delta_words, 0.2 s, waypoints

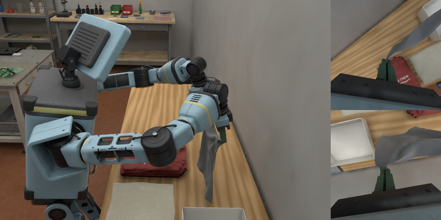R 244 643 920, 25 97 1, -5 0 100, 3. L 200 638 1159, 27 96 1, -70 20 -68, 2. Base. Camera 1041, 1 49 87, 100 -2 0

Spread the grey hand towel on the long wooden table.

R right 1 open 2 L right 1 up 1 near 1 tipright 1 close 2 B500500500
